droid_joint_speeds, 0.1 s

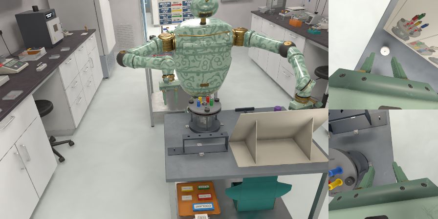R joints 88 60 -84 124 100 -99 92, 460 -244 177, 28 2 -96, 7 -100 0, 50. L joints 93 45 -110 57 123 -82 53, 581 424 71, 0 1 -100, 32 -95 -1, 47. Torso joints 311. Base. Camera 1685 -284 821, -87 0 -49, 4 100 -7

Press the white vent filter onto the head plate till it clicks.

[-0.22, 0.39, 0.10, -0.44, 0.05, 0.30, -0.79, 0.54, -0.09, -0.04, 0.02, -0.08, -0.03, 0.08, -0.06, 0.57, 0.000, 0.000, 0.000, 0.00]
